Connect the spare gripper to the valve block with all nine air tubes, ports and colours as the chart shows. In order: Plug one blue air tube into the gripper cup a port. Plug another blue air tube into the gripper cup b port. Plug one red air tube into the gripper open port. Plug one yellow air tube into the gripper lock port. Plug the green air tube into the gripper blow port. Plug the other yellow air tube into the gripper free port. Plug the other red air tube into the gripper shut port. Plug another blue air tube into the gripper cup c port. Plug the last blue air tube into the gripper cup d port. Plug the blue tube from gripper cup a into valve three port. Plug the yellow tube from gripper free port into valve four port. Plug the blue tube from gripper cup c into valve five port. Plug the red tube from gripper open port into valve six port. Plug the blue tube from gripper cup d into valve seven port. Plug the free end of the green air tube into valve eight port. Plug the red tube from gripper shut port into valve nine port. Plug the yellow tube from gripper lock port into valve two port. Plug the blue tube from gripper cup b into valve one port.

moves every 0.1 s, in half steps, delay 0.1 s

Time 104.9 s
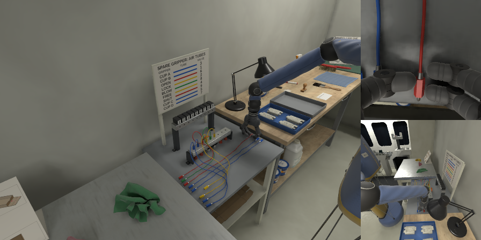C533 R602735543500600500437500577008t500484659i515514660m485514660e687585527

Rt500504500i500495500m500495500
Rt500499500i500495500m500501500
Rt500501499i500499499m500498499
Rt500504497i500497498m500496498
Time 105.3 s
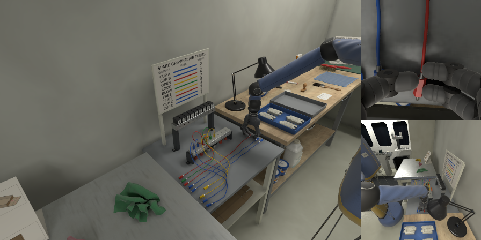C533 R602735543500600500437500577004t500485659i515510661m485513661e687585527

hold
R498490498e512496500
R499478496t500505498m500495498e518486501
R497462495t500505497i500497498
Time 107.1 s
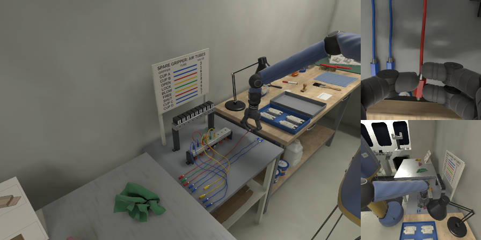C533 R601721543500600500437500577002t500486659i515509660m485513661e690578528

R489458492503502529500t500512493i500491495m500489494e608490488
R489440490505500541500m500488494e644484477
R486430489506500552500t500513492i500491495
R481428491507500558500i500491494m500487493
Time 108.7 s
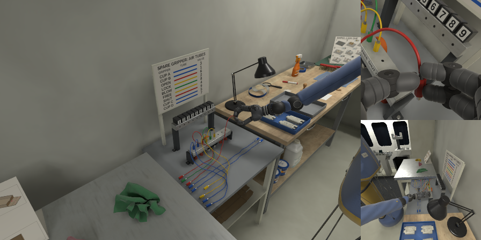C533 R567690536410531531519463591001t500487659i515508659m485513661e730601514

R441532476474528544500
R438536473479522541500e430606482
R434538471484516534500
R436538469491510519500
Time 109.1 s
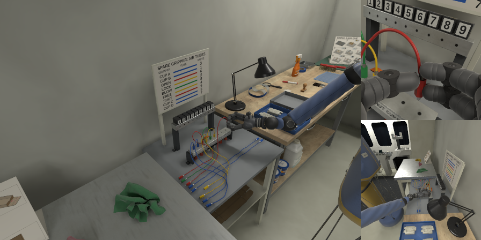C533 R554696532410511542541489590001t500487659i515508659m485513661e713623511

R444536470497504508500
R457528477e467532490
R471520481e479518494
R484510489
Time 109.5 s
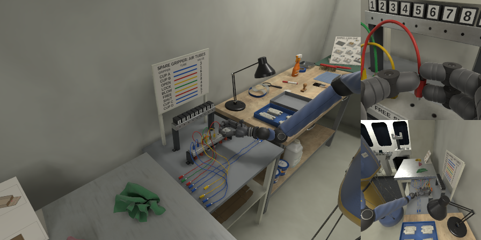C533 R544702528411507544544494590001t500487659i515508659m485513661e703632509

hold
hold
hold
R500504498
R500508500
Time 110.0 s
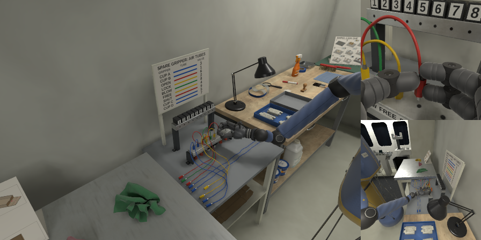C533 R542703527411507545544494589001t500487659i515507659m485513661e702632509

R500508500498500502500
R500508498
R501508496
R501508496
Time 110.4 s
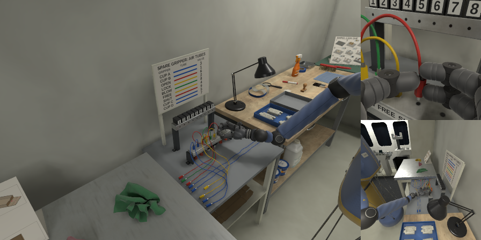C533 R542705527411507544544495590001t500487659i515507659m485513661e702633508

R499508496
R498510498
R500510498
R501512496
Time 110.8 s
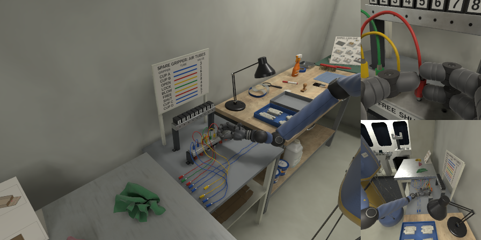C533 R542706527411507544544495590000t500487659i515507659m485513661e702634508

R501514496
R501516496
R501518496
R503520496
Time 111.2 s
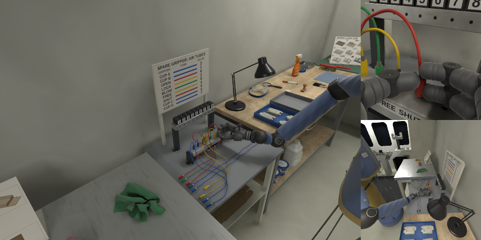C533 R542707527411507545544495590001t500487659i515507659m485513661e701636507

R503518496
hold
hold
R499506494t500512492i500493496m500488494
R497500491t500505495i500500498m500494496e510490504
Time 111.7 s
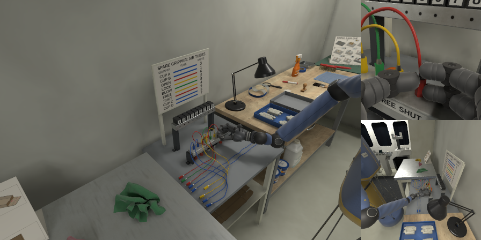C533 R542708527411507545544495589001t500487659i515507659m485513661e701636507

Rt500497499i500507501m500502499
R499500492t500494500i500509501m500504499
R514496486t500493500i500509501m500504499
R534492481500500498500i500508501m500503499
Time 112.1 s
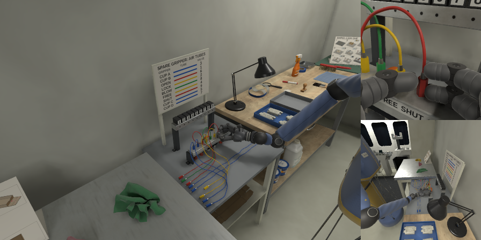C533 R543708526411507544544495590012t500482658i515516660m485517660e702635507

R554484481502498490500t500498500i500503500
R568476481503494480500i500499500m500500501e586428519
R577468489503486468500i500498500m500499500e601392527
R580464495505482460500t500501500i500499500m500499500e611370525
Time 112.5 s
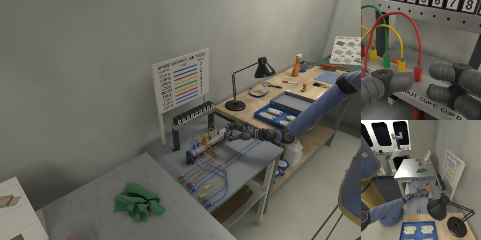C533 R557704523411519541539487591015t500480658i515518660m485518660e716622511

R585460498505476456500e617360514
R590458497504472454500e620358500
R590462497504470454500e613368489
R589472499504468452500e596384482
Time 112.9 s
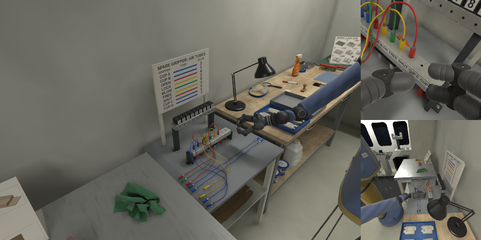C533 R576696522415546527516474595014t500481658i515518660m485518660e737595512

R583484502504468450500
R576498505507470448500
R570514506511472447500
R561526508513474447500
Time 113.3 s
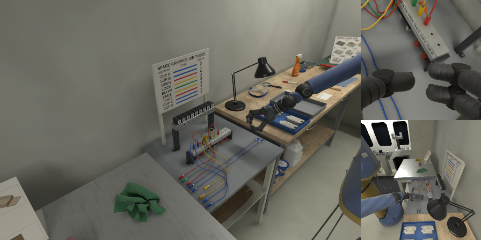C533 R594696522432572515485467593014t500481658i515518660m485518660e746581510

R553538509515476446500
R547550510515478446500
R543556509515480446500e434494531
R541560509515480446500
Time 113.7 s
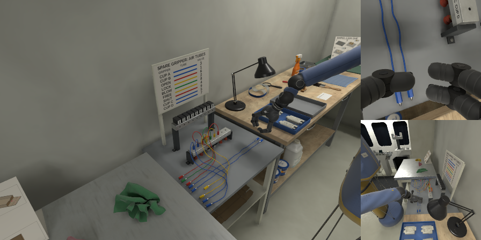C533 R607707525460590515457467584014t500481658i515518660m485518660e736579516

R535566508512482451500
R528576505509486461500
R518570503507492473500
R508556499
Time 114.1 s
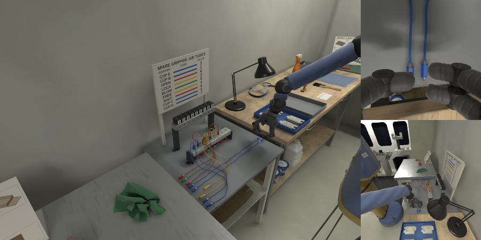C533 R614722527483597519440475576014t500481658i515518660m485518660e719583522

R503536496e498514498
hold
R496500497
hold
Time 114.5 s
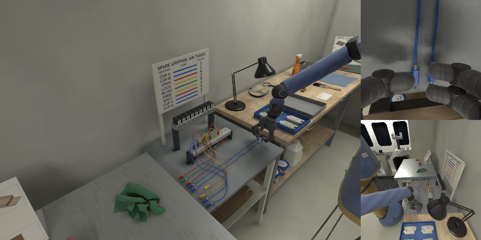C533 R614726527485597519440476576014t500481658i515518660m485518660e716584522

hold
hold
R500520498
R502536500500498500500
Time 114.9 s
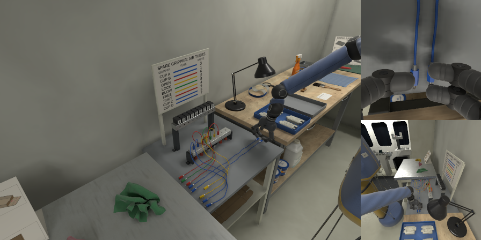C533 R614728527485597519440476576014t500481658i515518660m485518660e715585522

R502536500
R500526498
R501518496498500498500
R503512492496500497500
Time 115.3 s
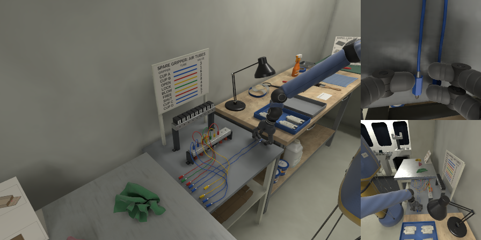C533 R614734528486597518439477576014t500481658i515518660m485518660e714588522

R504508488493500495500
R508506487489500492500e500496500
R506502487489500490500t500499501
R506500489491500492500t500498501m500500501
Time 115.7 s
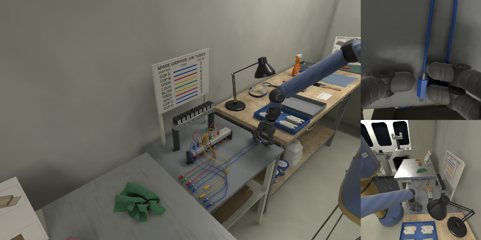C533 R616735526491599512438485577014t500482658i515518660m485517660e710588523

R503500492495502495500t500499501
hold
hold
hold
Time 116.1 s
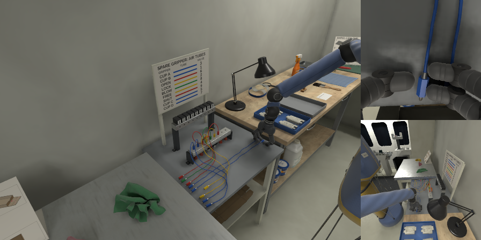C533 R616735525493599510438488578015t500481659i515518660m485518660e709588523

hold
R499502496
R499504496
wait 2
Rt500501500i500498500m500498500
Rt500505500i500495500m500495500
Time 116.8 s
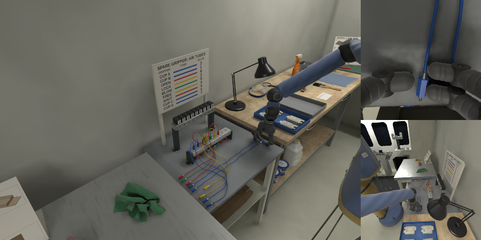C533 R616735525493599510438488578014t500481659i515517660m485517660e709588523

Rm500495500
Rt500504500i500495500m500495500
Rt500499500i500495500m500501500
Rt500498500i500495500
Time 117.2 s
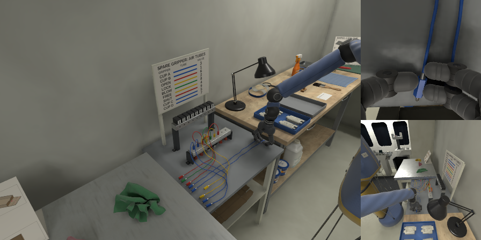C533 R616735525493599510438488578006t500485659i515512661m485513661e709588523

Ri500494500
Ri500494500
Rt500501500i500499499m500499500
Rt500503499i500498498m500497499
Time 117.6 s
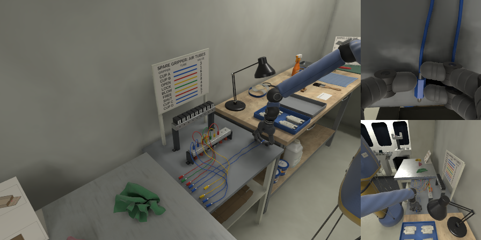C533 R616735525493599510438488578006t500483658i515508661m485515660e709588523

Rt500504499
R499494496m500497499
R499482496
R497468495m500497499
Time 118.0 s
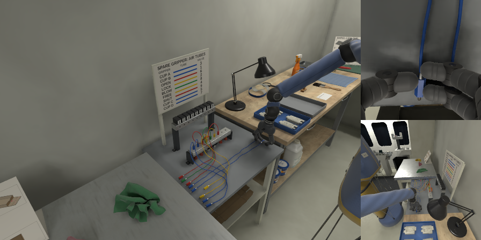C533 R616734525493599510438488578003t500485658i515509660m485513660e710587523

R495456493t500503499i500497499
R493450493t500504498i500496498m500497498
R493450493m500496498e527476496
R495468493t500505498i500495498
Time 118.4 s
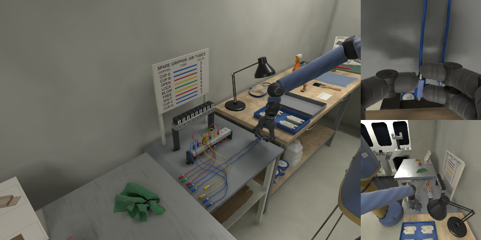C533 R615723524492599510438487578003t500486658i515508660m485513660e712582523

R497488495i500495497m500495498
R498500498t500506497
Ri500494497
Rm500494497
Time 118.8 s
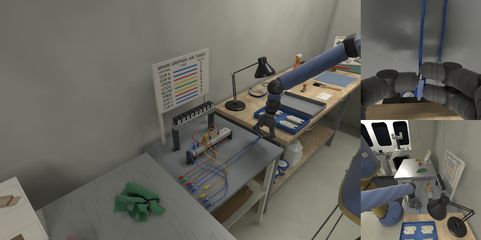C533 R615722524493599510438488578003t500486658i515508661m485513660e712582524

R495482495500498510500t500507496i500493496m500493497
R488458496500498524500t500508496
R484438497500500538500i500492495m500492496
R478426496500498549500t500509495
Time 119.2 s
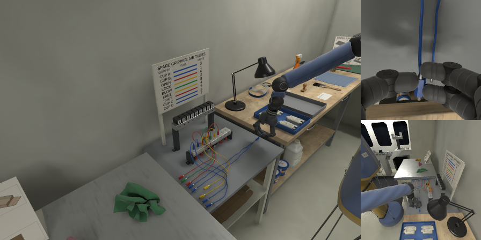C533 R612714524477597510440478577002t500486658i515508661m485513661e726579520

R471420501501498555500
R462418510502498559500
R454426519502498559500t500510494i500491494m500491495e605488445
R447434526502500561500
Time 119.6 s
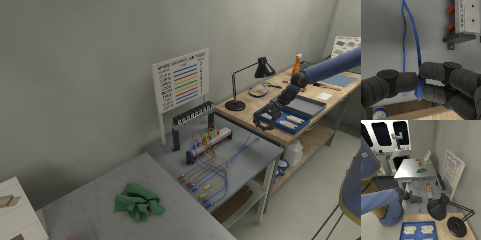C533 R603697526441580510452456576002t500486658i515508661m485513661e748577510

R440448529500508559500t500511494i500490494m500490495
R440466529495518556500
R438484522489526551500t500512493i500489494m500489494
R438498516484532546500
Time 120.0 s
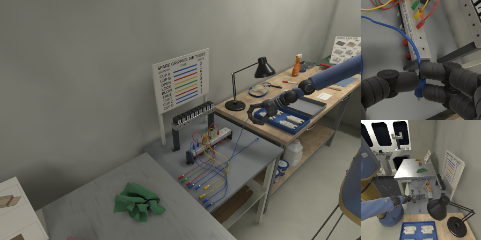C533 R590688532417553516481446582002t500487658i515508661m485513661e751582508

R441508512480534545500t500513492i500488493m500488493
R443514511479534543500e456566511
R446518507477534543500e447570511
R444520505474532544500
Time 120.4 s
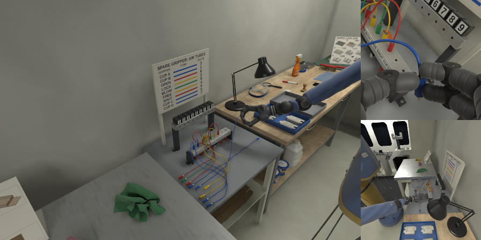C533 R578689536410531530517461591001t500487659i515507661m485513661e739595511

R442526505474528544500
R439528502474524544500
R434532495477520541500
R431536488482516535500e423598485
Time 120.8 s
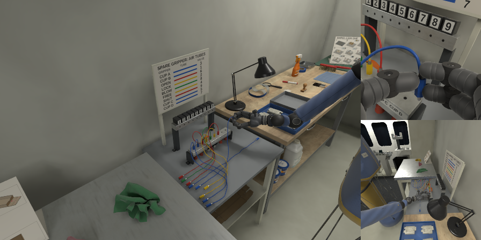C533 R564695537409511541540489591001t500486659i515507661m485513661e724616511

R434536481490510525500e431580486
R441534476496506512500e447558487
R455528476e465538490
R467520480
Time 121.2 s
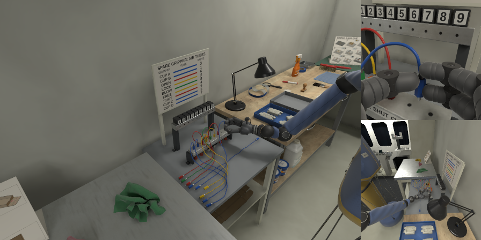C533 R552701534410503544544498590001t500486659i515507661m485513661e709629509

R480514486
hold
hold
hold
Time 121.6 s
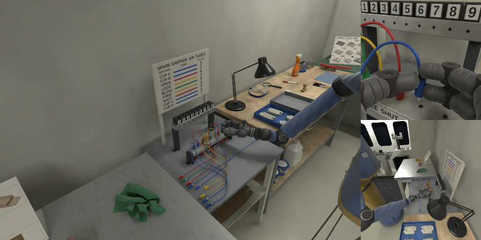C533 R549703532411503545545498589001t500486659i515507661m485513661e707631508

hold
R498500498
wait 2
R502502500
R502506502498500500500
R502508502
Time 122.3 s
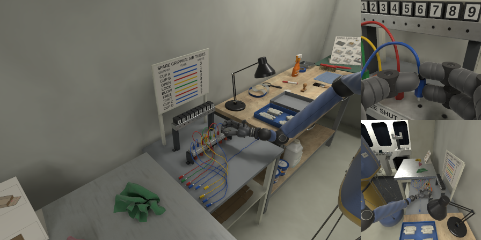C533 R550704533411504545545499589001t500486659i515507661m485513661e707631508

R500508500
R500508498
R500506498
R498508498
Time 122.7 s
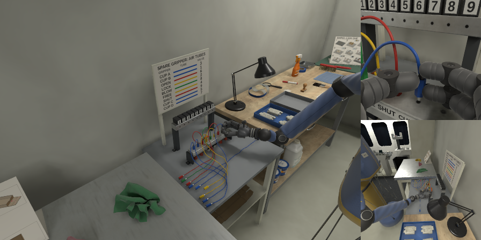C533 R550705533411504545545499589001t500486659i515507661m485513661e707632508

R499508496
R499510496
R501512496
R501514496
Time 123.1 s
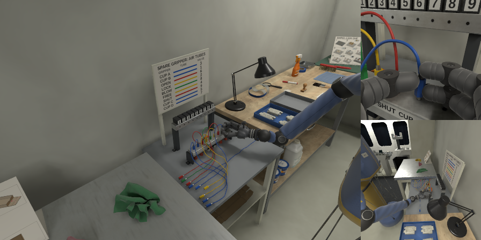C533 R550707533411504545545499589001t500486659i515507661m485513661e706633508

R501516496500500500500
R503518496
R503520496
R501520496
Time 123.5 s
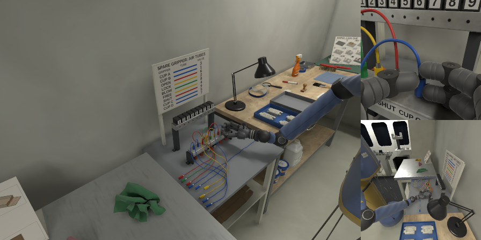C533 R550708533411503545545499589001t500486659i515507661m485513661e705634507

hold
hold
R499506494t500512493i500491494m500489494
R497502493t500505496i500498497m500495497e508492503
R497500493t500497499i500507499m500502499
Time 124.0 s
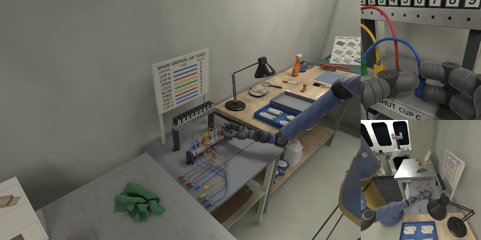C533 R550708533411503545545499589001t500487659i515507661m485513661e705634507

R499500492t500494500i500510499m500505499
R514498486t500494501i500510500
R532494481500500498500t500496501i500506501m500504500
R550486478502498490500t500499500m500501500
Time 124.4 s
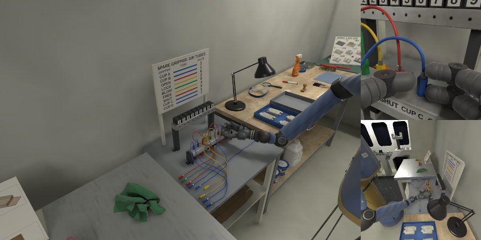C533 R552708532411504545545499589014t500481659i515517660m485517660e708633507

R562478478503494480500e579432513
R571470486505488468500i500499500e596394522
R572464492505482458500e604370521
R574460494506476454500
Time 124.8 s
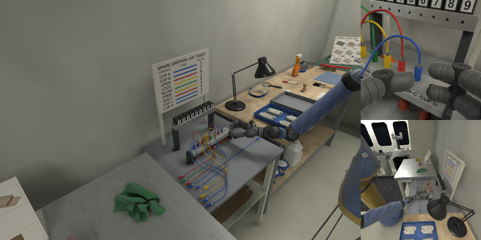C533 R565703528410519540538488592015t500481658i515518660m485518660e725614511

R574458494504474452500
R574464492504470450500
R570470495504468450500
R565480499502470452500
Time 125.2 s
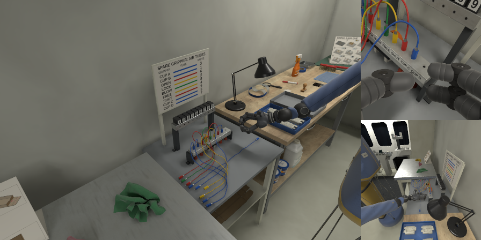C533 R582696526416548525514474596014t500481658i515517660m485518660e743589511

R559492502502470450500
R550504504503470448500
R543514507503472448500e486458514
R537524508503474448500e462470524
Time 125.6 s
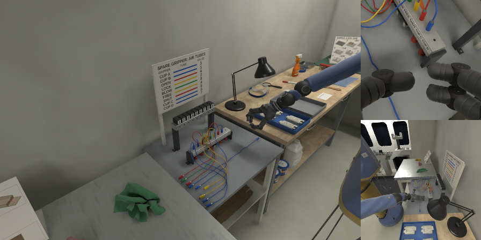C533 R595696527433574511484471594014t500481658i515517660m485518660e745579512

R531532509503474448500
R525542508503476446500
R522546512503476446500
R520550512501476445500
